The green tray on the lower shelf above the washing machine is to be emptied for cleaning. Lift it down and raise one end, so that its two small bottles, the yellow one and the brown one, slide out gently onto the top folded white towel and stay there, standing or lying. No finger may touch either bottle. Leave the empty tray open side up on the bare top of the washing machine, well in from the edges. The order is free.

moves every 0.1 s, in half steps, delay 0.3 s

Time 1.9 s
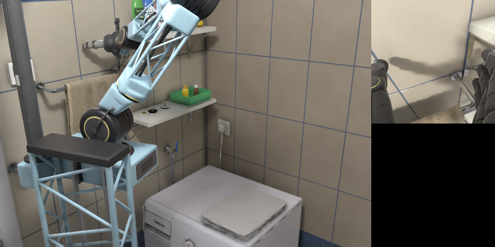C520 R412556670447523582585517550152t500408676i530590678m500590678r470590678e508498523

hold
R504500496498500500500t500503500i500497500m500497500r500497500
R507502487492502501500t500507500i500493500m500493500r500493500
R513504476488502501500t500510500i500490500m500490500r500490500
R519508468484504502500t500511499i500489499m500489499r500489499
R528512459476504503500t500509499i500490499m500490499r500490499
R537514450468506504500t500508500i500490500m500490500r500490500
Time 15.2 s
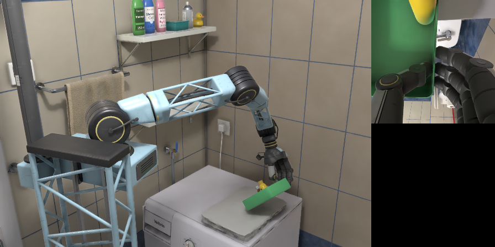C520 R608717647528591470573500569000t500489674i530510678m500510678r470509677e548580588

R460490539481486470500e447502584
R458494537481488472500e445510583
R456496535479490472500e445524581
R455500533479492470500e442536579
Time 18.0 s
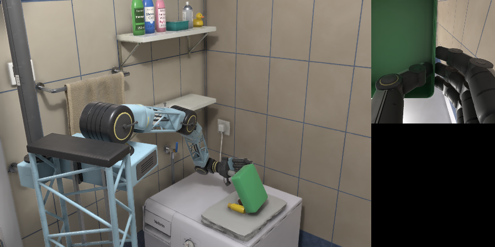C520 R577717672583488445555494584000t500489675i530509677m500510678r470510678e493634644

R504498498i500485493r500487494
hold
hold
R506494497502500502500
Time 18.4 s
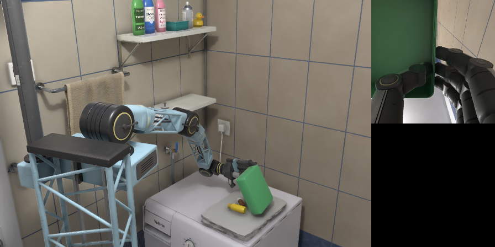C520 R582717669582487445555494584000t500489675i530509677m500510678r470510678e495635642

R513488492505498506500
R521476488507496511500
R526468481510496517500e548400497
R526458481513494523500e564374483
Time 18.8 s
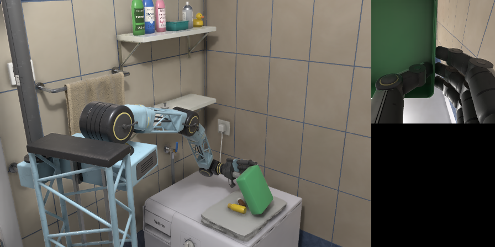C520 R582717669583487445555494584000t500489675i530509677m500510678r470510678e495634642

R522454483515492528500e573368472
R513452490517492530500e566362462
R506452495520494532500
R496460504520498534500e533382468
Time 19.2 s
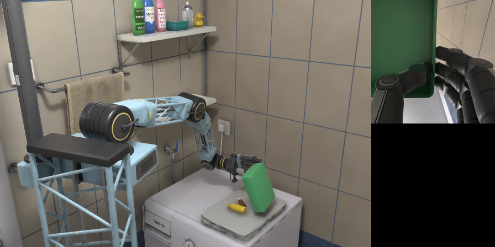C520 R587711666585500448552494585000t500489675i530509677m500510678r470510678e504615641

R491472511520500536500e525400469
R484488518520502536500e525428469
R480496522518504534500e530448462
R479504525518504534500
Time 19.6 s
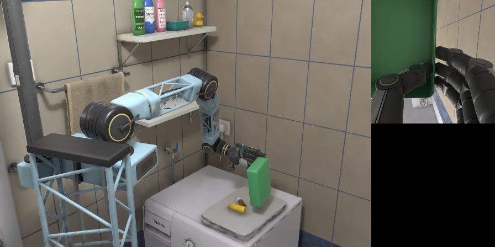C520 R588702666585526454549494587000t500489675i530509677m500510678r470510678e515588634

R477510527520504536500
R475516529520504536500
R473520531520504534500
R473524531520504534500
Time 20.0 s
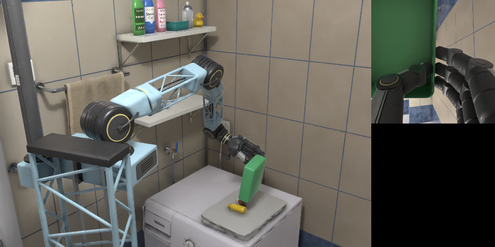C520 R584701670575551458552495585000t500489675i530509677m500510678r470510678e520576627

R474526533522504534500t500517492r500486493e538504458
R474528533522506534500
R471530531522506536500
R470532534522504536500
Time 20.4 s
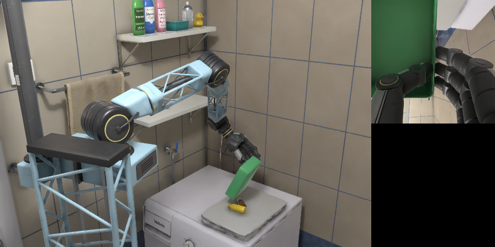C520 R578706677559573465555496583000t500489675i530509677m500510678r470510678e526573621

R468534536522504534500
R470536536522504532500e534542464
R468540538522506534500e534550462
R466542538524506534500e534556462
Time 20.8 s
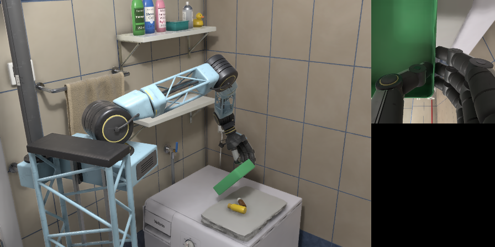C520 R571712684538589476559497581000t500489675i530509677m500510677r470509678e533576613

R464544540524504534500e530564464
R459548543524504534500
R455550547524504534500
R454554553524504532500
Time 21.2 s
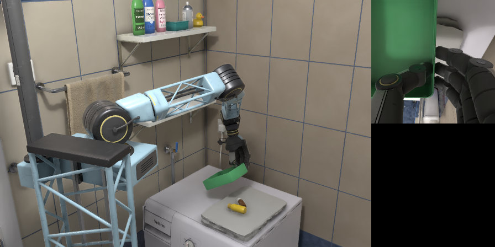C520 R564719693516598489563499578000t500489675i530509677m500510677r470509678e539585606

R448560558523504528500e503596492
R444560561519502524500
R444558559514502519500
R450556556511500513500
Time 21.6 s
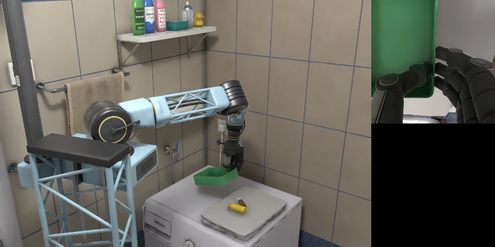C520 R555728703493600505565501576000t500489675i530509677m500510677r470509678e542600602

R453556550509500509500
R462554542507500507500
R470554534505500506500
R478548523504500504500
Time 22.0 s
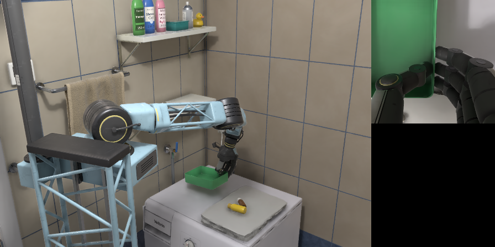C520 R543739716479597516566502575000t500489675i530509677m500510677r470509678e538616606

R483542514e481542508
R493532507
R496524502
R500512502502500500500
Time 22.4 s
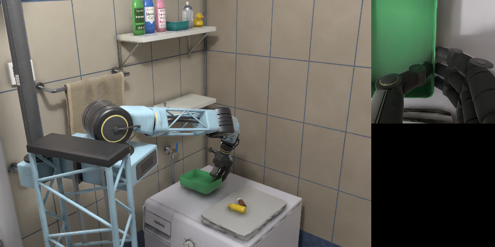C520 R537750724475595519565502576000t500489675i530509677m500510677r470509678e531628612

hold
hold
hold
Rt500514494i500487494m500487494r500488494
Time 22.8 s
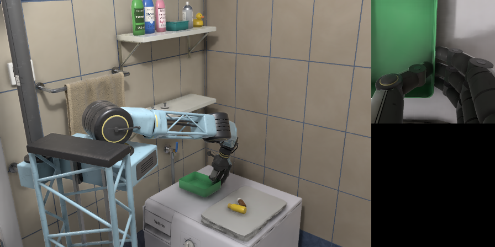C520 R536755725475595520566501575000t500489675i530509677m500510677r470509678e529633613

Rt500506498i500495498m500495498r500495498
Rt500499500i500501500m500501500r500501500
hold
Rt500499500i500501500m500501500
